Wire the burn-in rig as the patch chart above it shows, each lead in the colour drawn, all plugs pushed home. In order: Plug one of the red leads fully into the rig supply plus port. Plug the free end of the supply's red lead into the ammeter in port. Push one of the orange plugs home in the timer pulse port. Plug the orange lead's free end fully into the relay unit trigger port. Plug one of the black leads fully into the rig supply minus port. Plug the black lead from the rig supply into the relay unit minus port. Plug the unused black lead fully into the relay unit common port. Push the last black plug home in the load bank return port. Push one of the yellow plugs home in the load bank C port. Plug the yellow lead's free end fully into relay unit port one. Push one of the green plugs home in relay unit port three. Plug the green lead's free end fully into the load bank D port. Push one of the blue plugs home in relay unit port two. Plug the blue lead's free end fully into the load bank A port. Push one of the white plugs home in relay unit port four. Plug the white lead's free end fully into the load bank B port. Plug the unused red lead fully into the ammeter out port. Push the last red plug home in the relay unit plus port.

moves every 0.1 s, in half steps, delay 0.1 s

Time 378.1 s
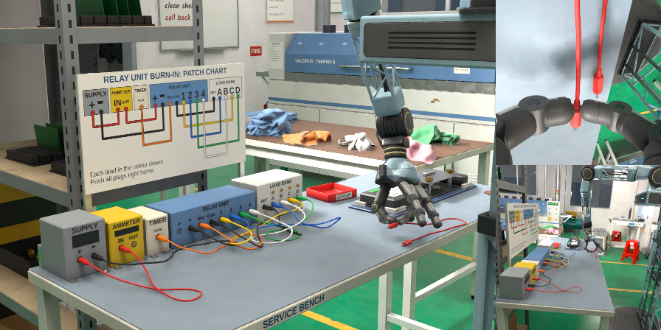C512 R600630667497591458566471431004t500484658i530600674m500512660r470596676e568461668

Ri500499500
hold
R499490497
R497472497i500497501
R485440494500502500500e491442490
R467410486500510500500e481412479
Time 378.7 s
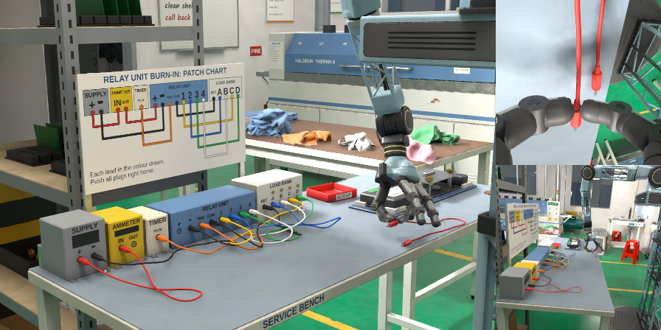C512 R600628667497591458566471431004t500484658i530597675m500512660r470595676e568459668

R438402477500516500500e469400467
R410420467500522500500i500499500e457414459
R386450461498528499500t500507495m500490494e452438459
R374474460498532499500t500508495m500488494
R369490460500534500500t500509494m500487492
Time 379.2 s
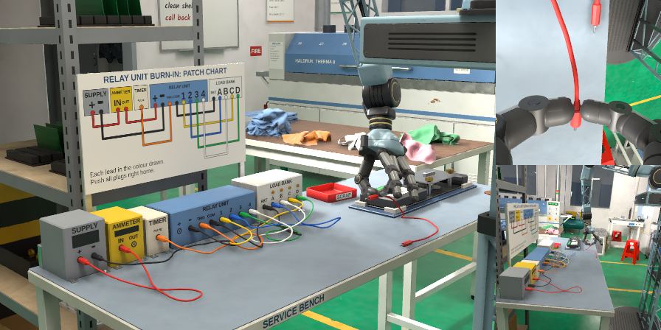C512 R583609661491591460554471421004t500484658i530594676m500512660r470595676e560438660

R371500461501534503500t500510493m500485491
R371504461501538503500t500511493m500483490
R371506461502540501500t500512492m500482489
R369508460502542501500t500513492m500481489
R370508458504542502500
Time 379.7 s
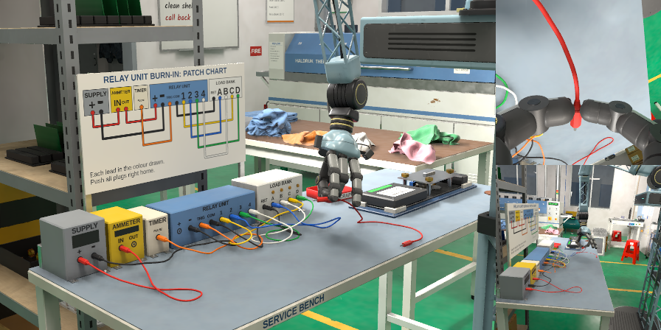C512 R550608651479592466527472408004t500484658i530594676m500512660r470595676e549433652

R371508461504542502500
R373506461503544499500
R371506461503544499500
R369506460504544500500
R370508463504542500500
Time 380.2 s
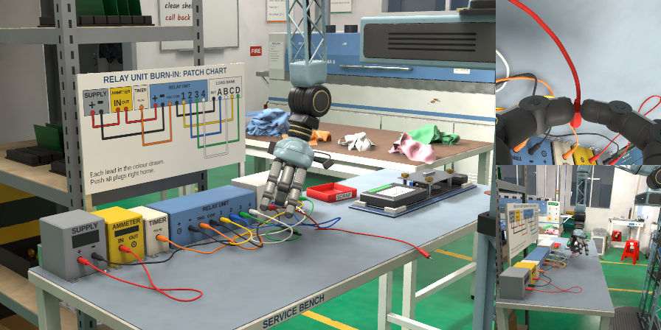C512 R517610641469593478491474404004t500484658i530594676m500512661r470595676e540432645

R370508463502542501500
R368508462502540501500
R369508460503538499500
R368508462504536500500
R370512463503534499500
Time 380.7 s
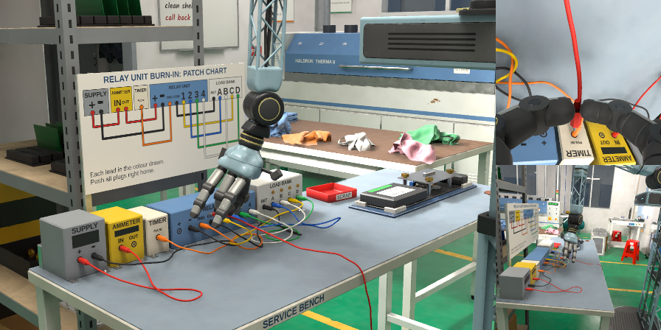C512 R484612632465593491457476413004t500484658i530594676m500512661r470595676e524434630

R369518464503532499500
R370526467503530499500
R384538471502524501500
R403550482502518501500
R434556495502512501500
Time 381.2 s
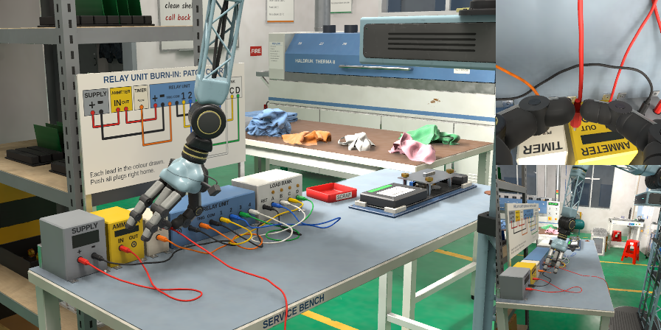C512 R452618623465594502435477427004t500484658i530594676m500512661r470595676e508443612

R463552504
R486540507
R495524507
R498512504t500510493i500499501m500486492r500499501
Rt500507496m500491496
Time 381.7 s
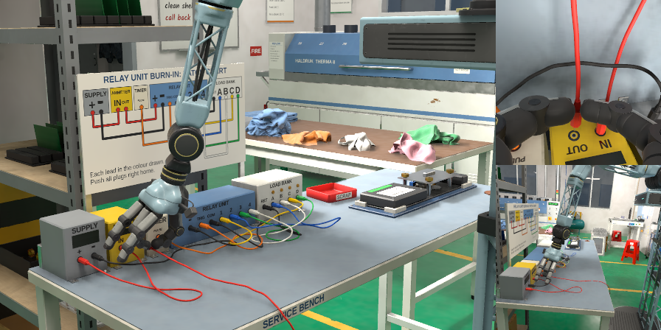C512 R442629623465594504431477431004t500484658i530594676m500512661r470595676e504456609

R502502501
Rm500491495
Rt500506496
hold
hold
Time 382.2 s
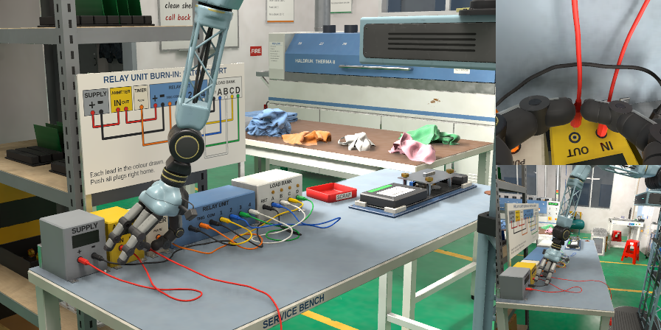C512 R442630623465594504432477431004t500485658i530594677m500512662r470594677e503457608

hold
hold
hold
hold
hold
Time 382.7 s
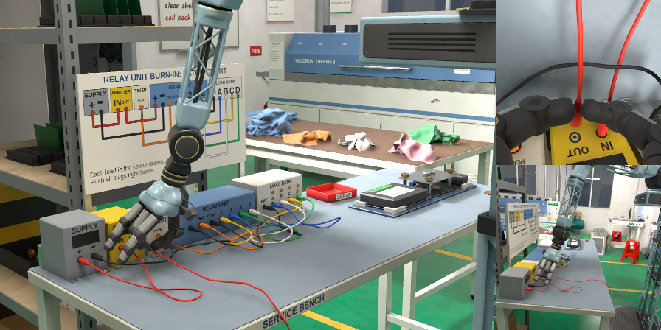C512 R442630623465594504432477431004t500485658i530594677m500512662r470594677e503457608

hold
hold
hold
hold
hold
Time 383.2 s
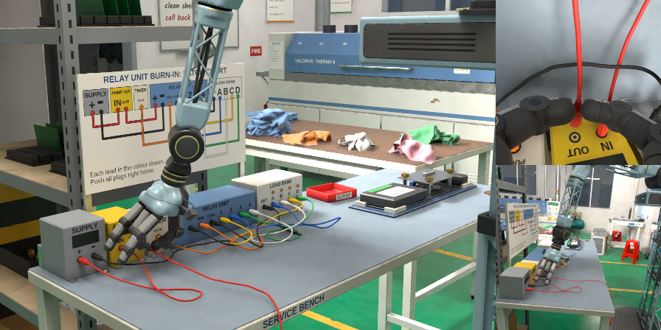C512 R442630623465594504432477431004t500485658i530594677m500512662r470594677e503457608

hold
hold
hold
hold
hold
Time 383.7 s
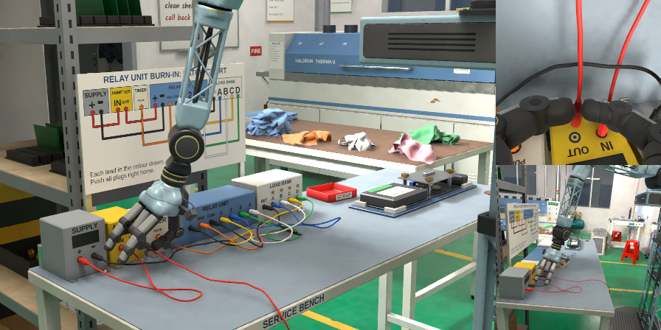C512 R442630623465594504432477431004t500485658i530594677m500512662r470594677e503457608

hold
hold
hold
hold
hold
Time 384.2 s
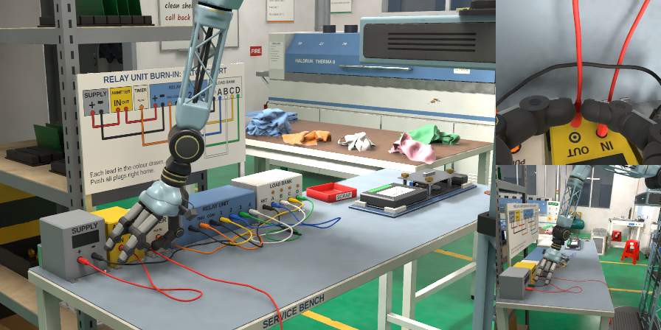C512 R442630623465594504432477431004t500485658i530594677m500512662r470594677e503457608

hold
hold
hold
hold
hold
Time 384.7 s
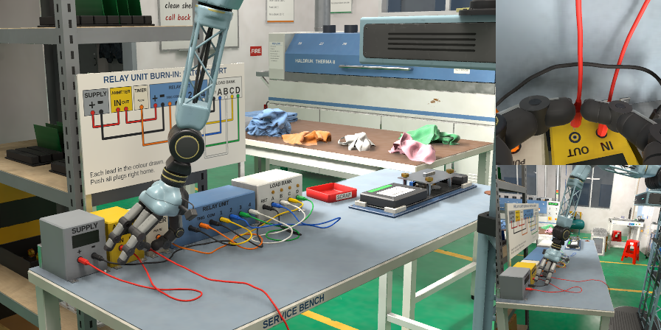C512 R442630623465594504432477431004t500485658i530594677m500512662r470594677e503457608

hold
hold
hold
hold
hold
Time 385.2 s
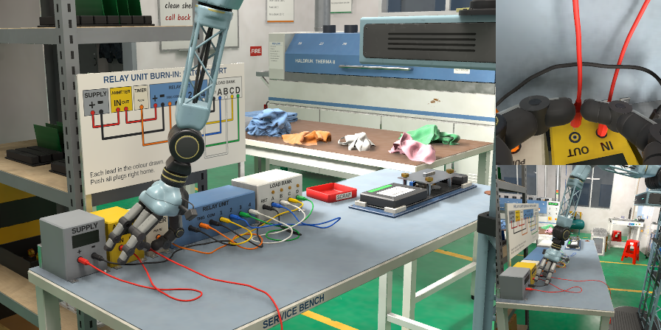C512 R442630623465594504432477431004t500485658i530594677m500512662r470594677e503457608

hold
hold
hold
hold
hold
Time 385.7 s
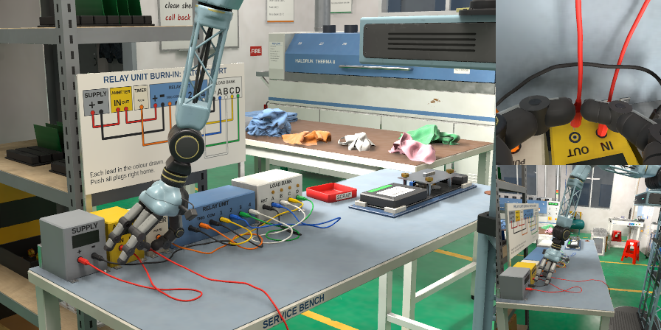C512 R442630623465594504432477431004t500485658i530594677m500512662r470594677e503457608

hold
Ri500501499m500490494r500501499
hold
hold
hold
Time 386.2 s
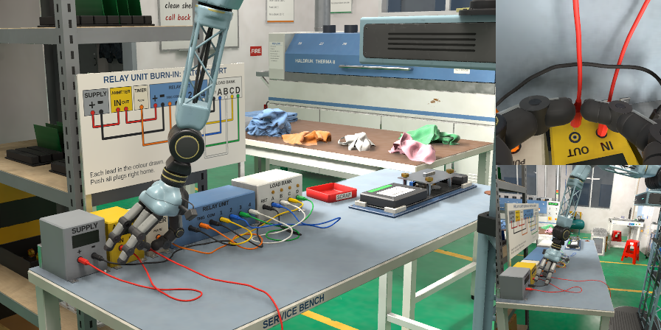C512 R442630623465594504432477431004t500485658i530594676m500512662r470594677e503457608

hold
hold
hold
hold
hold
